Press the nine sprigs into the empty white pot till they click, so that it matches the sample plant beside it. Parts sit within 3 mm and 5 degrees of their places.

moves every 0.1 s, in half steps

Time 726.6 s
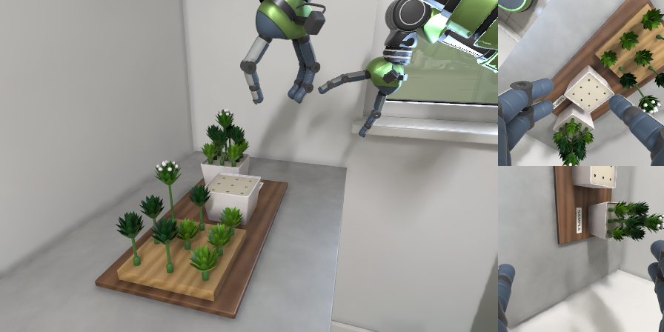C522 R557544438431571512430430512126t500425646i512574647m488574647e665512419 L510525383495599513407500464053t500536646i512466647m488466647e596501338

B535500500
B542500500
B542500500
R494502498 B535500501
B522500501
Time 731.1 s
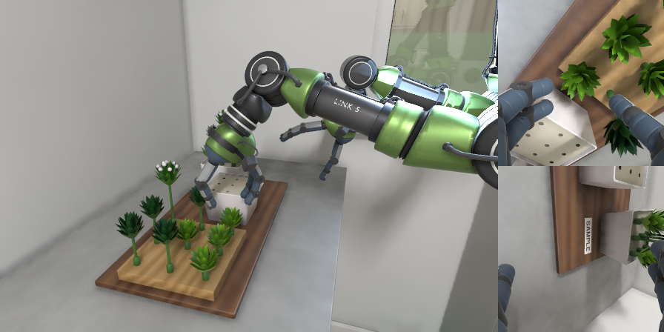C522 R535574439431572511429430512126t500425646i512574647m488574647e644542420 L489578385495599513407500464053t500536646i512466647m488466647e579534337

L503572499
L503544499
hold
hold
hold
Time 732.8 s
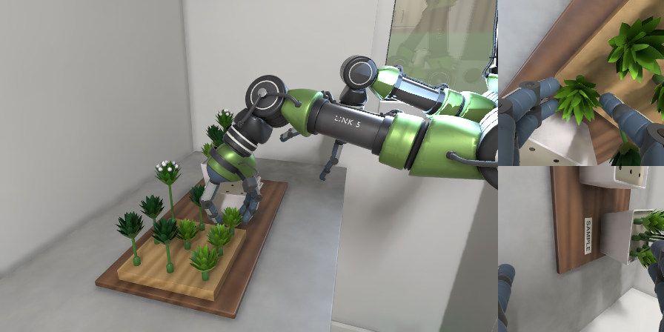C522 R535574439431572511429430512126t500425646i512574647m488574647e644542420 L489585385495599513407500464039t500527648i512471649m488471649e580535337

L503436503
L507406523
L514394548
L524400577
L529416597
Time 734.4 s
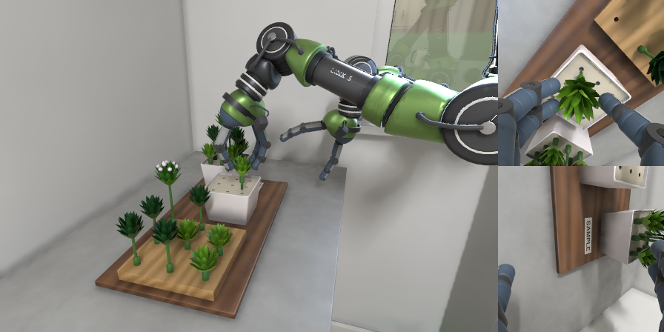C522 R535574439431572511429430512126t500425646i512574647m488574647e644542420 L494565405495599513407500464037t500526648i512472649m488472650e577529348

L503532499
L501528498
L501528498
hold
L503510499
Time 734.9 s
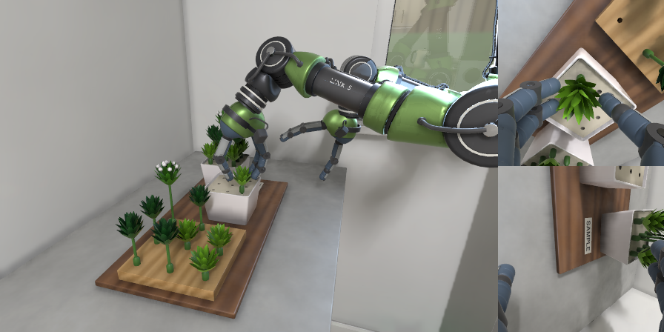C522 R535574439431572511429430512126t500425646i512574647m488574647e644542420 L494570405495599513407500464038t500526648i512471649m488471650e577529347

hold
hold
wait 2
Lt500496500i500503500m500503500
Lt500499500i500501500m500501500
Lt500500499i500499500m500499500
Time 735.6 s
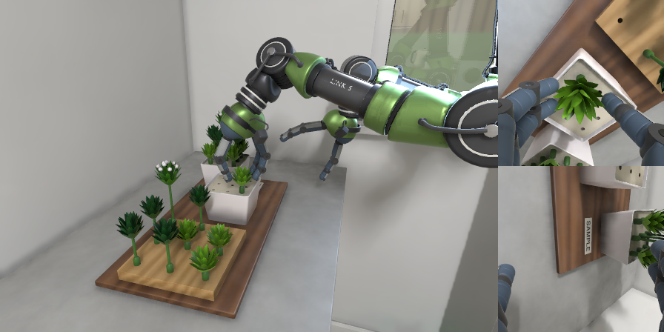C522 R535574439431572511429430512126t500425646i512574647m488574647e644542420 L494570405495599513407500464042t500529648i512470650m488470650e577530347

Lt500501499i500498499m500498499
Lt500503499i500496499m500496499
Lt500506499i500494499m500495499
Lt500508498i500494498m500495498
Lt500504498i500498498m500498498
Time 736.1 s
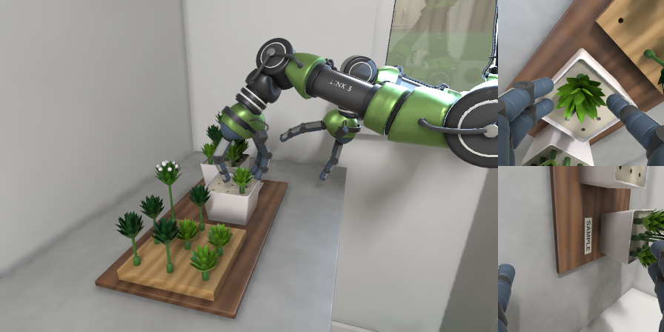C522 R535574439431572511429430512126t500425646i512574647m488574647e644542420 L494571405495599513407500464054t500535647i512465648m488465649e577530347

Lt500500499i500501499m500500498
Lm500502499
L501484496t500498500i500502500
L503456499
L520440504
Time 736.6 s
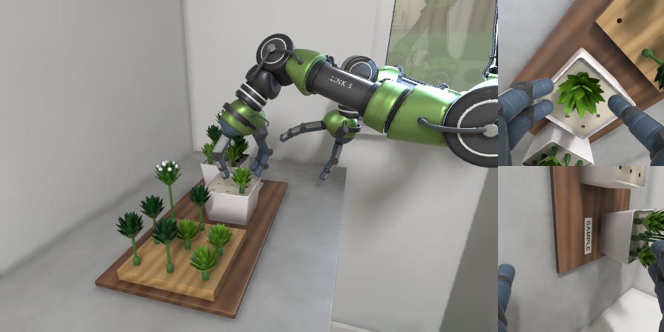C522 R535574439431572511429430512126t500425646i512574647m488574647e644542420 L494568405495599513407500464052t500535646i512466647m488466647e577529348

L550446515
L563468519
L552490514
L529506509
L512518502
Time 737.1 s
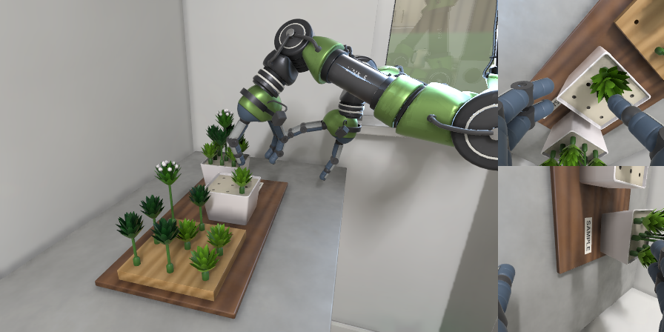C522 R535574439431572511429430512126t500425646i512574647m488574647e644542420 L502563407495599513407500464052t500535646i512466647m488466647e581531348

L504526499
L504532499
L508542500
L510552501
L510556501
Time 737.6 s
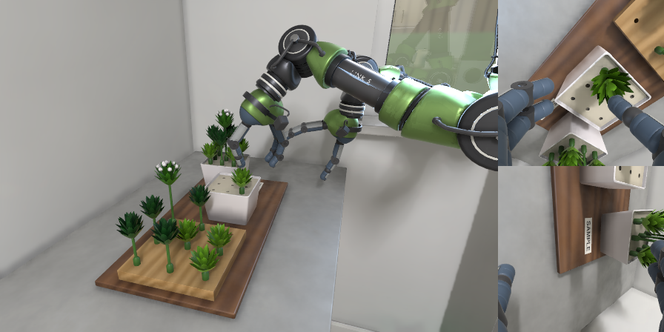C522 R536574439431571512430430512126t500425646i512574647m488574647e644542420 L502565408491599513407496464052t500535644i512466647m488466647e582531348

L508554500
hold
Lt500499503
hold
Lt500498504
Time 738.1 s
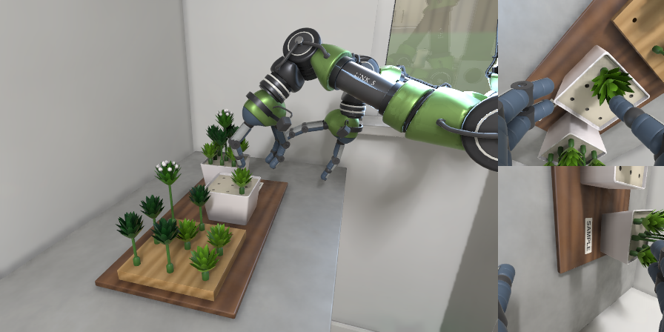C522 R536573439431571512430430512126t500425646i512574647m488574647e644542420 L503565408488599512407493463053t500536644i512466647m488466647e583532348

Lt500497504
L503534497
L497504495
L489484480
L478476456t500496502
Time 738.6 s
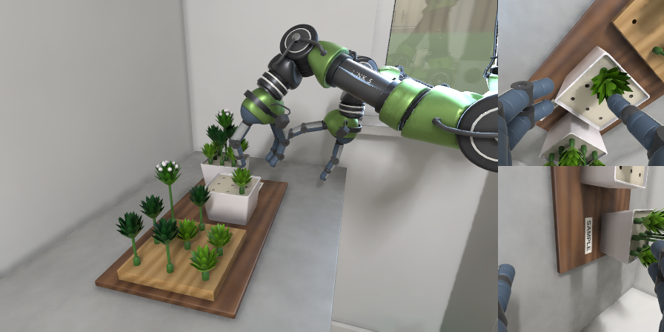C522 R535574439431572511429430512126t500425646i512574647m488574647e644542420 L502564407492599512407496464051t500534647i512466647m488466647e582532348

L467480423
L456490390t500500499
L451506368t500501498
L446518358t500502498
L442526355500500500500
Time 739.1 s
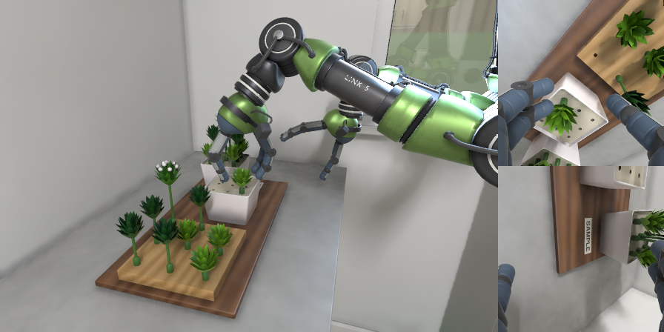C522 R535574439431572511429430512126t500425646i512574647m488574647e644542420 L493564385495599513407500464051t500534646i512466647m488466647e580534339

L440528354
L440528354
L444526357
L453530375
L464538405
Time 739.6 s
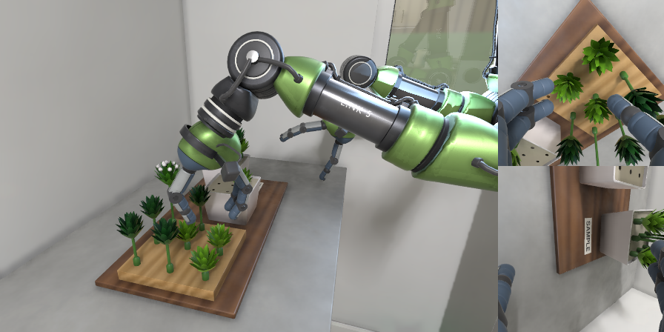C522 R535574439431572511429430512126t500425646i512574647m488574647e644542420 L481570359495599513407500464051t500534646i512466647m488466647e579536329

L479538439
hold
hold
hold
hold
hold
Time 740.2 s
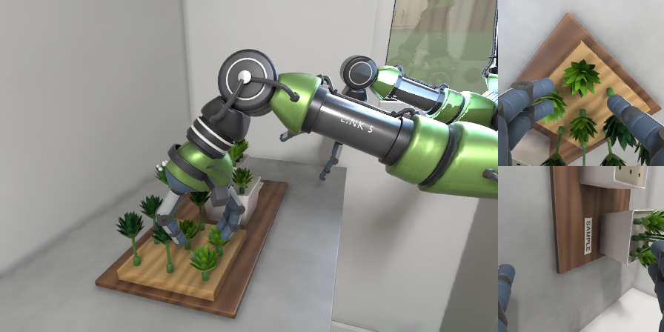C522 R535574439431572511429430512126t500425646i512574647m488574647e644542420 L479574353495599513407500464051t500534646i512466647m488466647e579536326

L500528500t500502500i500499500m500499500
L500554500
L500568500
L502562501
L503540499
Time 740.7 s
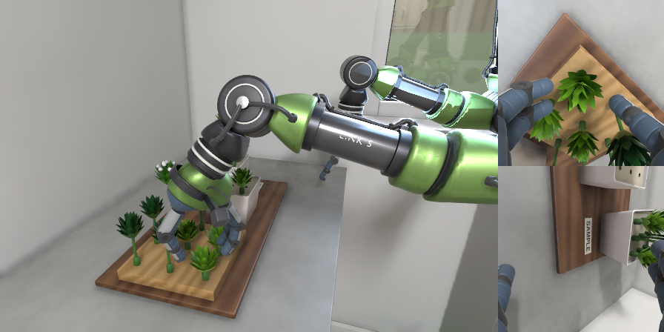C522 R535574439431572511429430512126t500425646i512574647m488574647e644542420 L479582353495599513407500464054t500536646i512465647m488465647e580537326

L503522499
hold
hold
hold
hold
Lt500492501i500506501m500506501
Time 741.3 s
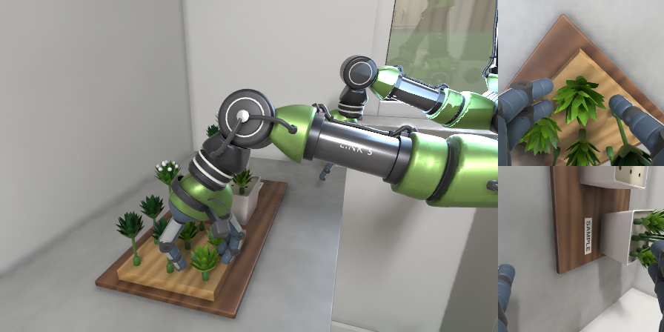C522 R535574439431572511429430512126t500425646i512574647m488574647e644542420 L479585353495599513407500464054t500536646i512465647m488465647e580537325

hold
Lt500492501i500506501m500506501
Lt500491500i500507500m500507500
Lt500490499i500508500m500507500
Li500508499m500508499
hold
hold
Li499507499
Li499506499m501506499
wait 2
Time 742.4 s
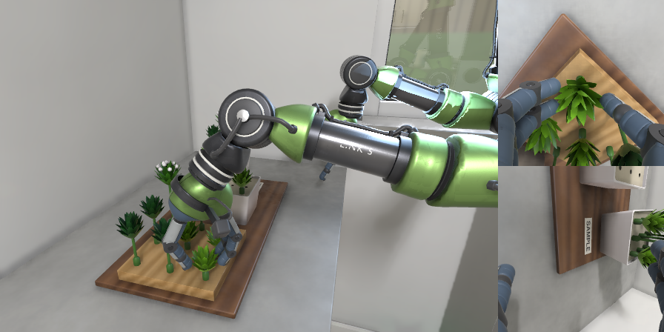C522 R535574439431572511429430512126t500425646i512574647m488574647e644542420 L479585353495599513407500464038t500527647i512472648m488472648e580537325

L503464499
L502426501
L501388511
L502374528
L501386563500494500500
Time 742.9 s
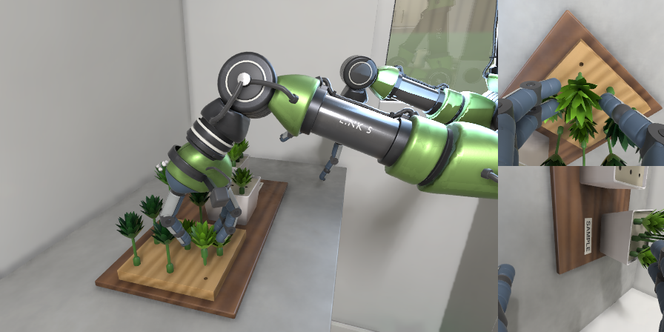C522 R535574439431572511429430512126t500425646i512574647m488574647e644542420 L479572355495599513407500464037t500526647i512472648m488472648e578536327

L501408599500486500500
L498432627500480500500
L498448642500480500500
L498454648500480500500
L498458648500480500500
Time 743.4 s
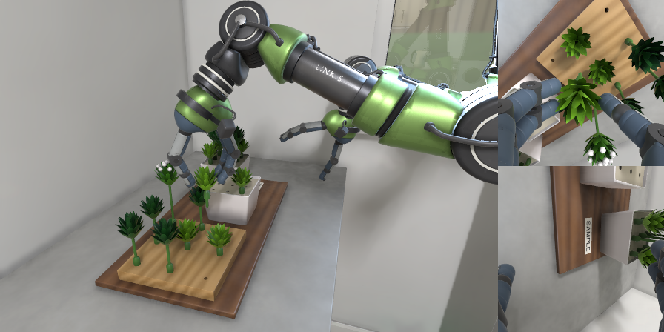C522 R535574439431572512429430512126t500425646i512574647m488574647e644542420 L478558377493599512411500454037t500526647i512473648m488472648e570529339

L500458649500480500500
L499464644500480500500
L500490630500482500500
L500522607500486500500
L501554571502490501500
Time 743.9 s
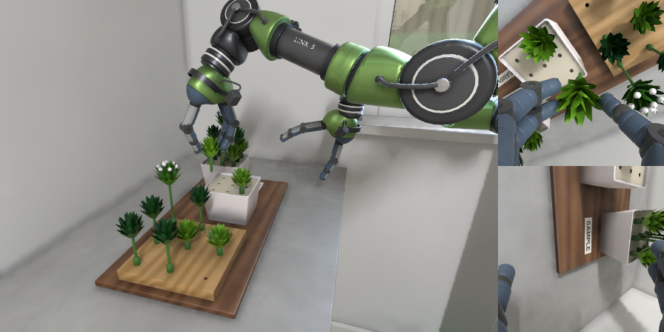C522 R535574439431572511429430512126t500425646i512574647m488574647e644542420 L478554404492599511418500443036t500526647i512473648m488472648e563516356

L501566538
L503552511502498501500
L502530501
hold
hold
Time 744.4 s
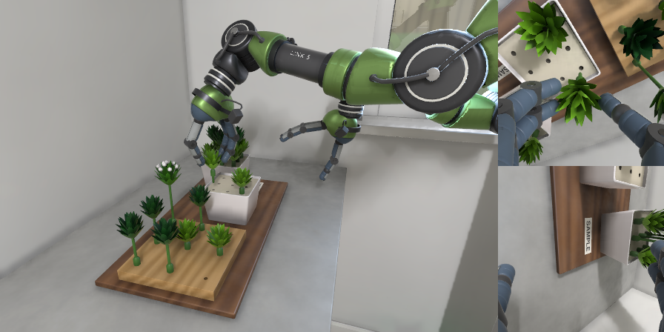C522 R535574439431572511429430512126t500425646i512574647m488574647e644542420 L478563409492599511419500441036t500526647i512473648m488472648e563515358

hold
hold
L501512496
L501524496
L502532494
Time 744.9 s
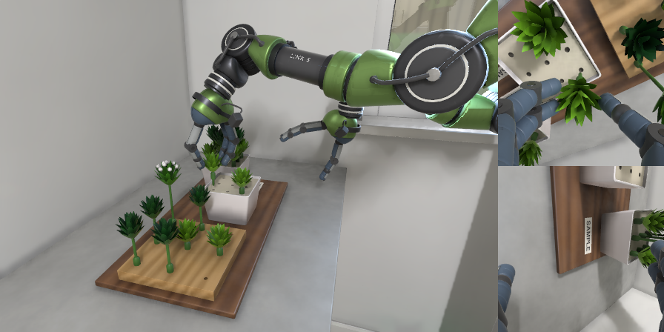C522 R535574439431572511429430512126t500425646i512574647m488574647e644542420 L478565409492599511419500441036t500526647i512473648m488472648e563515358

L501532496
L501530496
L503526499
L503520499
hold
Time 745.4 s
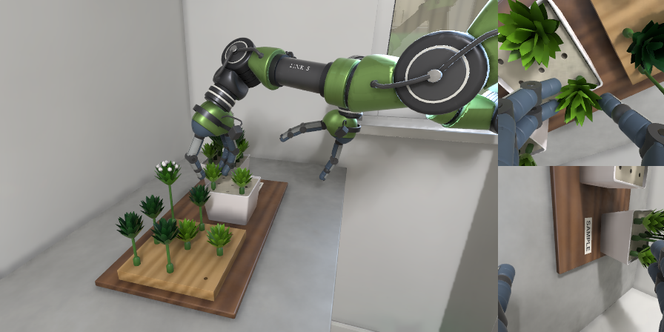C522 R535574439431572511429430512126t500425646i512574647m488574647e644542420 L478571409492599511419500441037t500526647i512473648m488472648e563515358

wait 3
Lt500495499i500504499m500504499
Lt500498500i500502500m500502500
Lt500500499i500499500m500499500
Lt500501500i500498500m500498500
Lt500502500i500497500m500497500
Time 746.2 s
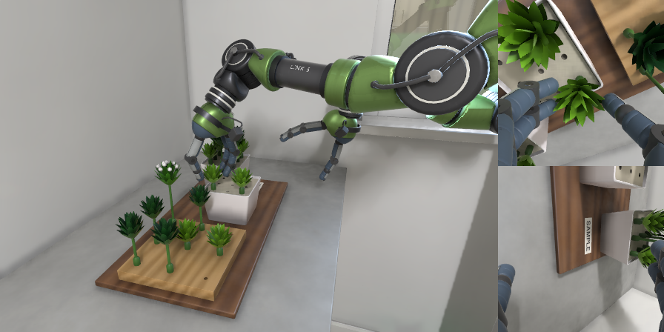C522 R535574439431572511429430512126t500425646i512574647m488574647e644542420 L478571409492599511419500441043t500530647i512470649m488469649e563515358

Lt500503500i500496500m500496500
Lt500509498i500493498m500493498
Lt500506498i500497498m500497498
Lt500503499m500500499
Lt500499499i500501499
L501492498
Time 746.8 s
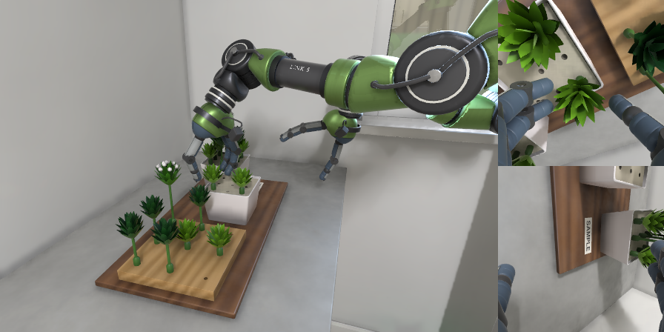C522 R535574439431572511429430512126t500425646i512574647m488574647e644542420 L478571409492599511419500441053t500536646i512466647m488466647e563515358

L503466499i500501500m500501500
L508440502
L532438518
L554454535
L552480535
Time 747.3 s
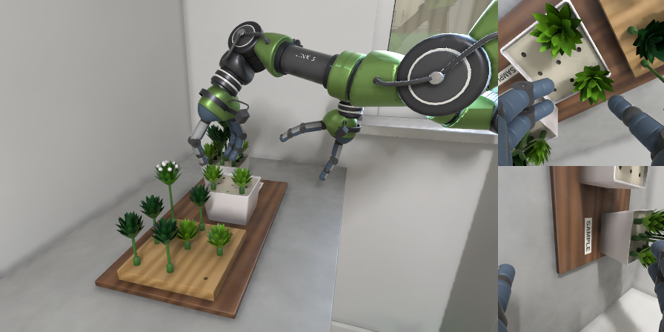C522 R535574439431572511429430512126t500425646i512574647m488574647e644542420 L482563412492599511419500441052t500535645i512466647m488466647e565516359

L535498523
L516514509
L508522502
L506530500
L508536500
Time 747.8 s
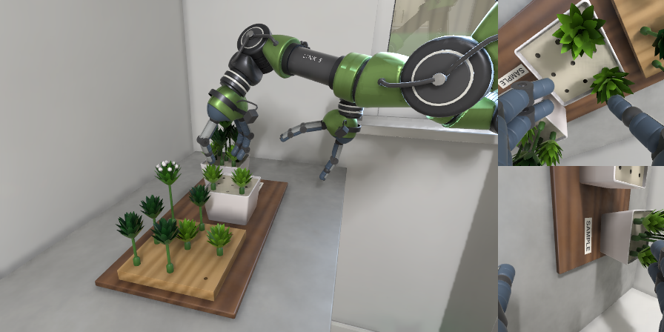C522 R535574439431572511429430512126t500425646i512574647m488574647e644542420 L485564415491599511419499441052t500535644i512466647m488466647e567516360

L510546501t500500501
L510554501
L508554500
Lt500498503
L507552498t500497503
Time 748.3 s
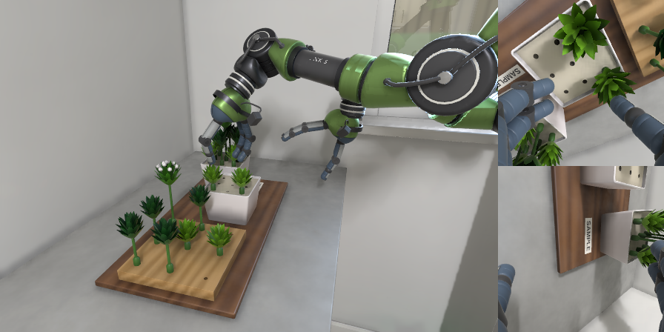C522 R536573439431571512430430512126t500425646i512574647m488574647e644542420 L485565415486599509420494441054t500537644i512466647m488466647e568516361

Lt500496503
hold
Lt500495503
L505546497t500494503
L500520494
L496492486t500494502
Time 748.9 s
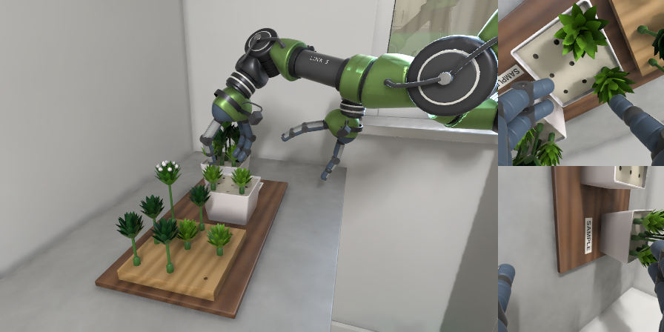C522 R536573439431571512430430512126t500425646i512574647m488574647e644542420 L486565415486599509420493441054t500537646i512466647m488466647e568517361

L495478469507500485500t500493502
L496468444505498489500t500494501
L501472410504496493500t500496500
L502480384503494497500t500501499
L504496365503492499500t500504498
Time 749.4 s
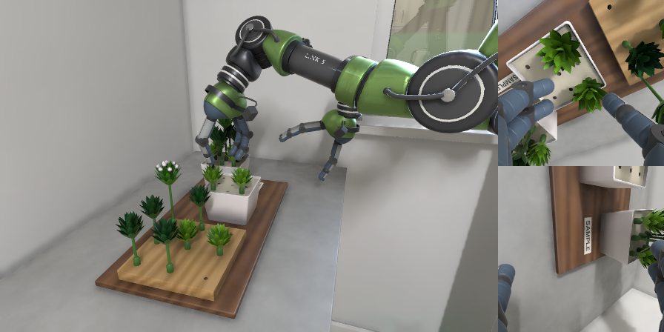C522 R535574439431572511429430512126t500425646i512574647m488574647e644542420 L484561404491599511420499440047t500530647i512466647m488466647e569522354

L501504360500492500500
L499508360500492500500
L499512361500492500500
L501530375
L503548396500494500500
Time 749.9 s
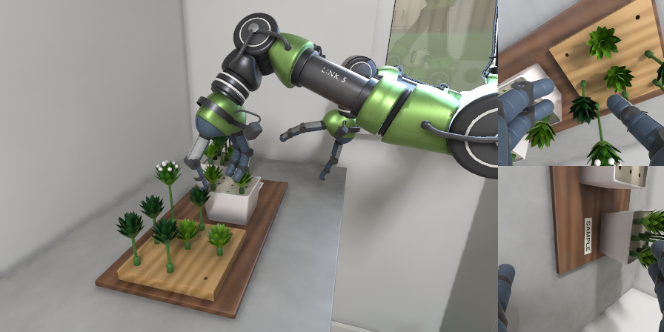C522 R535574439431572511429430512126t500425646i512574647m488574647e644542420 L484563378491599511423500436051t500534646i512466647m488466647e574531339

L503564430
L504566461
L503552484
hold
hold
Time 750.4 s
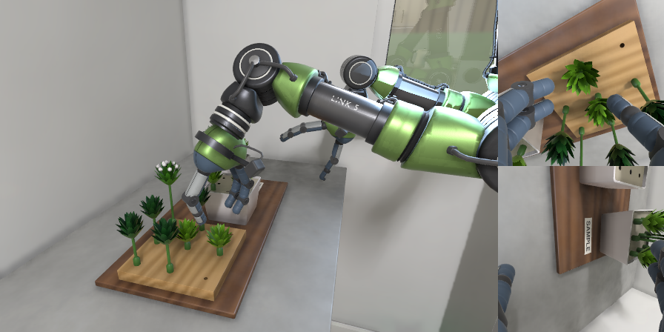C522 R535574439431572511429430512126t500425646i512574647m488574647e644542420 L484573369491599511425500434051t500534646i512466647m488466647e577534334

hold
hold
hold
L502526501t500502500i500499500m500499500
L502552501
L502566501
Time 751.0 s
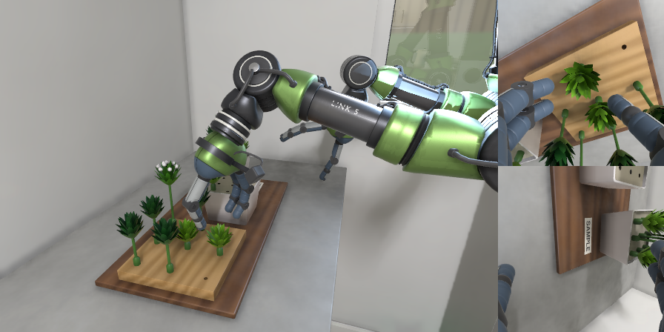C522 R535574439431572511429430512126t500425646i512574647m488574647e644542420 L484577369491599511424500434052t500535646i512466647m488466647e578534334

L501560498
L501540498
hold
L503508499
hold
